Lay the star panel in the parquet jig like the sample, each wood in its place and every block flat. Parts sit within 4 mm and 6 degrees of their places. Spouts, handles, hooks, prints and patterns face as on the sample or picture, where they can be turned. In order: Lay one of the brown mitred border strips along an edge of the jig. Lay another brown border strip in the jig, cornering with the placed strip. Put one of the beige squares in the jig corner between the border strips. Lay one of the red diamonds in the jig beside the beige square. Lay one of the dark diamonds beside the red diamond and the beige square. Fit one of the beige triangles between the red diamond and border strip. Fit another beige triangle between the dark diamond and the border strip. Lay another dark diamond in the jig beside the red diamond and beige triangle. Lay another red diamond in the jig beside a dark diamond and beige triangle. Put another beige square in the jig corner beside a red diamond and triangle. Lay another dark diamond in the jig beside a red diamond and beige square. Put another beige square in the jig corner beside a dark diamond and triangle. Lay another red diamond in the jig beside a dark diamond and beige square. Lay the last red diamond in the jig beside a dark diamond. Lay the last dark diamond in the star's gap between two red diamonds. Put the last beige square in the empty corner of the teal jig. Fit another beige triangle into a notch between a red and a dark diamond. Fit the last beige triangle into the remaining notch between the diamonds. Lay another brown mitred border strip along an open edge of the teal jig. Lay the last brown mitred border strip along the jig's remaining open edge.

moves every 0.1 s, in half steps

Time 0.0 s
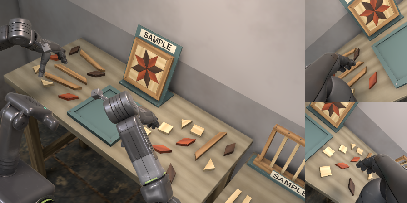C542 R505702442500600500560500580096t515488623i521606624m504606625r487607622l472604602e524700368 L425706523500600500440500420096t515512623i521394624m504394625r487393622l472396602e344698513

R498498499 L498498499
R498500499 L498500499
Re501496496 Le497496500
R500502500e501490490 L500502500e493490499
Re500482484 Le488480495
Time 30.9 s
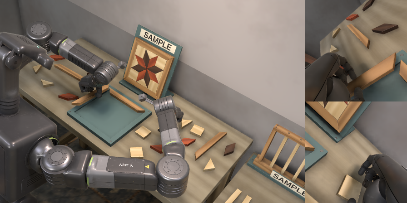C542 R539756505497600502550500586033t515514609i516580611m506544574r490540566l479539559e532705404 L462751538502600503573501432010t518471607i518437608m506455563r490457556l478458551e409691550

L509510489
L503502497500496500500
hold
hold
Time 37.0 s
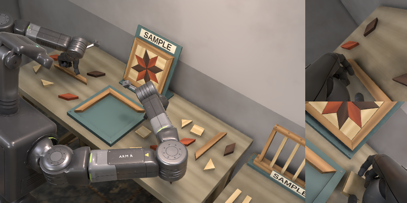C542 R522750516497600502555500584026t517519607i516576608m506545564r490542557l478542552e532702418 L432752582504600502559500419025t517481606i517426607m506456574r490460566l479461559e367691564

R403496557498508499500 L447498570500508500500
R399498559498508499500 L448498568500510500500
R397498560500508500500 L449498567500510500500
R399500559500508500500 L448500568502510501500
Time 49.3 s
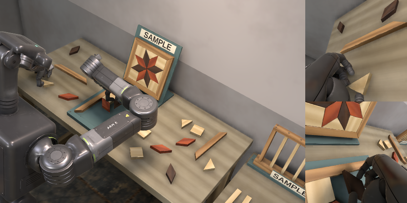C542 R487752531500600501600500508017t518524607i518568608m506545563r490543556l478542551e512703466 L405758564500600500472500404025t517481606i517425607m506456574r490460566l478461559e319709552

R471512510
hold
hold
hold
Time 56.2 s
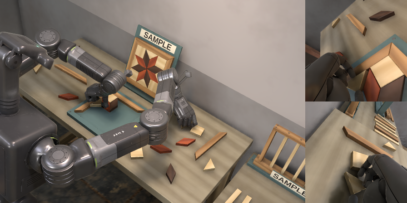C542 R560762515507599507564500424025t516519606i517575607m506543574r490540566l478539560e520708455 L468757531501600501577500436017t517476607i517432608m506455563r490458556l478458551e417694544

L500506513
L501502511
L499500507
hold
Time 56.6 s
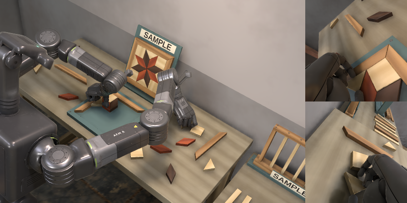C542 R560762515507599507564500424025t516519606i517575607m506543574r490540566l478539560e520708455 L468758533501600501577500436017t517476607i517432608m506455563r490458556l478458551e417695545

hold
Ri500499500 Lt500492497i501508497r500499500
Rt501506500i501494500 Lt500496499i501504499
Rt501511500i501489500 L497496500t500501500i500499500r500501500
Rt500501500i500499500m500500499r500500499l501500499 L497494500r500501500
Rt500502499i500498499m500500497r500501498l501501498 L497492500t500502500i500498500
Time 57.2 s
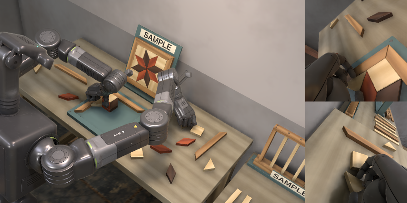C542 R560762515507599507564500424017t517524607i517569608m506543574r490540566l478539560e520708455 L468758533501600501577500436018t517477607i517432608m506455563r490458556l478458551e417694545

Rt501505498i501495497r500500497l501500497 L498484499t499505500i499494500m500501503r500501502l500501502
Rt501507498i501493497m500500497r500500497l501500497 L497476500t499504499m500501507r500501503
Rt501508498i501493498m500500497r500500497 L491474514500502500500m500502507r500501507l501502505
Ri501492498m500500497r500500497l501500498 L483478533m500500506l500501503
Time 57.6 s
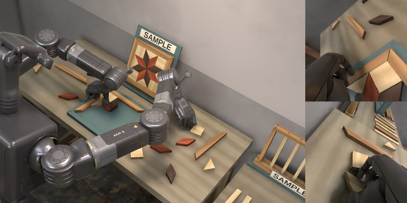C542 R560762515507599507564500424016t517525606i517569607m506544570r490540562l479539556e520708455 L468754534501600501576500435024t516481606i516426608m506457569r490460560l478459554e416693545

Rm500500497r500500497l500500498 L474484559501504498500i500499499m500500505r500500504l501502503
R497496500m500500497l500500498 L466488578501504498500r500500502l501502503
R497482500m500500497r500501497l500500498 L460492592501506498500r500500502l501501503
R497458500 L456494599501506498500r500500502
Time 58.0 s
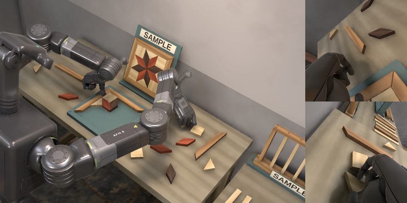C542 R560761515507600507564500424016t518525607i517568608m506544566r490540559l479539554e520708455 L462752548502600501574500433025t516481606i516425607m506457574r490460565l479462558e407691552

R491444498498498499500m500500497r500501498l500501498 L456496602503506500500
R483444496500494500500 L455496603503506500500l500500501
R472460492500488500500 L454498605503506497500
R466472490500484500500m500502499r500501499l500501499 L456498602503506497500
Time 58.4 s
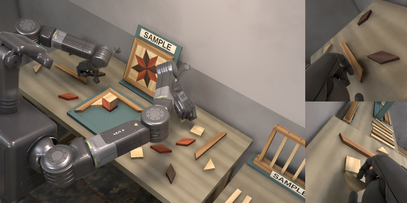C542 R558752515507599507567500426016t518525607i517568608m506544563r490541557l478540552e521703453 L454752568503600502571500430025t516481606i516425607m506457574r490460566l479461559e394691558

R461484491500482500500 L456498602503506497500
R460488492500480500500 L458498600503506500500
R453494494500476500500r499501499l500501500 L457498597503506500500
R445496493500470500500 L460498589
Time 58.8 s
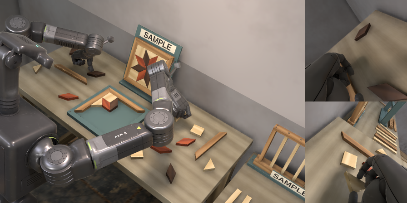C542 R550750514507599508577500436017t518525607i517568608m506546563r490542556l478541551e524701447 L446752589503600503569500427025t516481606i516425607m506457574r490460566l479461559e384693562

R441498495499466502500 L464498580503504497500
R440498497499464502500 L468498572503504497500
R439498501499462502500 L467498577503506497500
R440498507500460500500 L462498586
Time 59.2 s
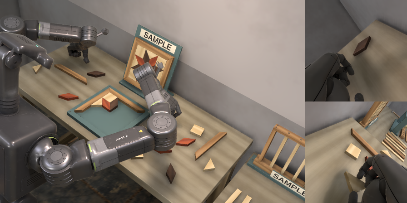C542 R538750514505600509590500457017t518525607i517568608m506546563r490542556l478542551e526700443 L440752604505600504566499425025t516481606i516425607m506457574r490460566l479461559e378694563

R441498511500460500500 L459498596503506500500
R442498514499460502500 L458500600503506500500
R445498516499458502500 L460502594503506497500
R446498518499458502500 L463508584503504497500
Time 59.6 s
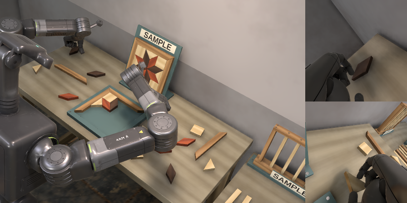C542 R527750516502600509599500483017t518525607i517568608m506546563r490542556l478542551e526700442 L432753624506600504563500423025t516481606i516425607m506457574r490460566l479461559e375697564

R449498520500458500500 L473518563
R451498521500458500500 L481530547503504500500
R454498524500460500500 L491526526
R454498524502460501500 L494514510
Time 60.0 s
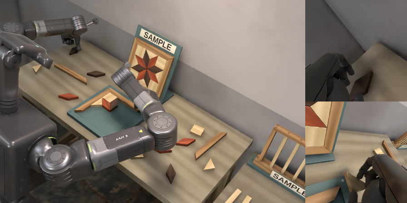C542 R517750521500600508599499511017t518525607i517568608m506546563r490542556l478542551e526699442 L427758635506600505562500421025t516481606i516425607m506457574r490460566l479461559e376702565

R453498525502458501500
R454498524500458500500
R454498524500458500500
R454498524500458500500 L501496498
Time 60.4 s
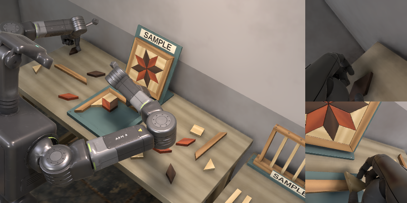C542 R508750526497600508592499539017t518525607i517568608m506546563r490542556l478542551e525699444 L427758635506600505562500421025t516481606i516425607m506457574r490460566l479461559e375702565

R453498525500458500500
R451498524500460500500
R452502520500460500500
R453504515499462502500
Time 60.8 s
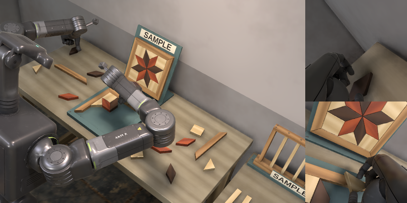C542 R498750531496600506578500563017t518525607i517568608m506546563r490542556l478542551e524699446 L427758635507600505562500421025t516481606i516425607m506457574r490460566l479461559e376702565

R458510512500466500500
R465516510502474501500
R481516505502484501500
R492508501
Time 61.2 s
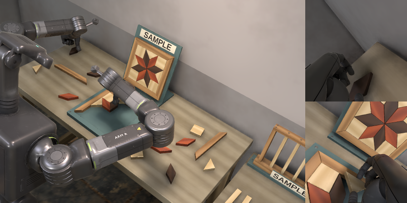C542 R492753534494600505565500576017t518525607i517568608m506546563r490542556l478542551e524701447 L427758635507600505562500421025t516481606i516425607m506457574r490460566l479461559e376702565

hold
hold
R501498496 L498500496
R502504494502498501500 L500512494
R504512493503496503500 L501522493
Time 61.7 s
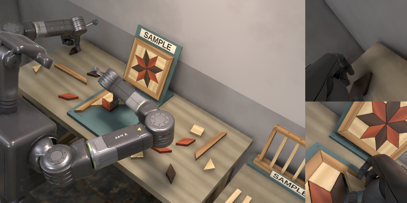C542 R491754534493600505564500577017t518525607i517568608m506546563r490542556l478542551e524702446 L427759635507600505562500421025t516481606i516425607m506457574r490460566l479461559e375702565

R504516495503496503500 L502520494
R501514498 L501510496
R497510503 L500502497
R495508506
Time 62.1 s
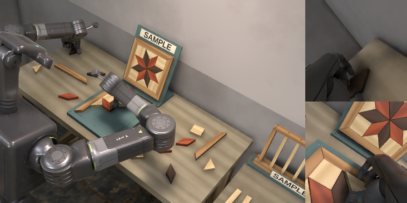C542 R492757534492599507563500578017t518525607i517568608m506546563r490542556l478542551e525704445 L427762634507600505562500421025t516481606i516425607m506457574r490460566l479461559e375704565

R495506506
R495502506
hold
hold
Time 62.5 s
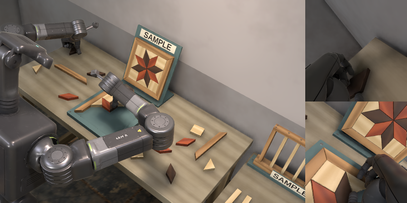C542 R491758535492599506563500578017t518525607i517568608m506546563r490542556l478542551e524705447 L427762634507600505562500421025t516481606i516425607m506457574r490460566l479461559e375704565

hold
Rt500505498i501495498 Lt500497500i500504500
Rt500501500i500499500 L501496498t501491500i501509500
R501496498t500499500i500501500 Lt501495500i500501500
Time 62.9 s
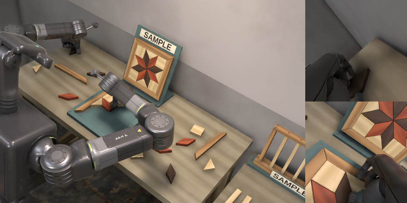C542 R491758535492599507563500578017t518525607i517568608m506546563r490542556l478542551e524705447 L427762634507600505562500421020t516478606i517430607m506457574r490460566l479461559e376704565

R501492498t500498500i500502500 Lt500498499i500501499m500500499r500500499l500499499
R500488497t500497500i500503500 L498496499t500499499i500501499m500500497r500500497l501499498
R500480497t499495500i499505500m500499505r500498503l500500502 Lt500498499i500504499l501500497
R504476493m500498507r500498506l501498505 Lt501497499i501504499m500500497r500500497l501500497
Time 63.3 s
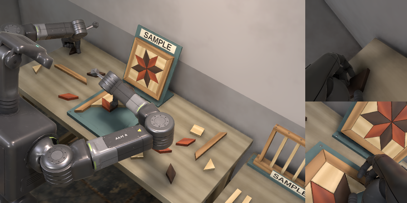C542 R491756535492599507563500578022t517521607i517572608m506545564r490542557l478542551e524704447 L427762635506600505562500421017t517475606i517431607m506457571r490460564l479461557e376704565

R515476479t499498500m500498507r500499505l501497504 Lt501495499i501505499m500500497r500500497
R528482458498498499500m500500506l501498504 Lt501494499i501506499m500500497r500500497l500500498
R544486438m500500504r500500502l500500503 Lt500493498m500500497r500500497l500500498
R556490421498496499500m500500503 L501490496t500492498i501507498m500500497l500499498
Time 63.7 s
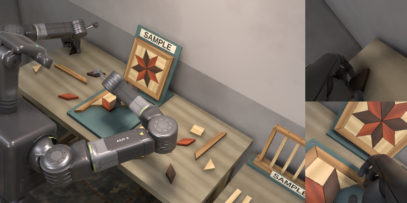C542 R496752529493600506562500578025t516519607i516574608m506544572r490541562l478539557e527702439 L427762635507600505562500421017t517475606i517431607m506457568r490460560l479461554e376704565

R563494412498496499500r500500502l500500502 L501470496i501508497m500500497r500499498l500499498
R565496411497496497500m500500501r500500502 L501450493t501491497r500499498l500499498
R565496411r500500502 L504442485500504500500m500499498
R563496409497498497500r500500502l501500501 L509450474500508500500
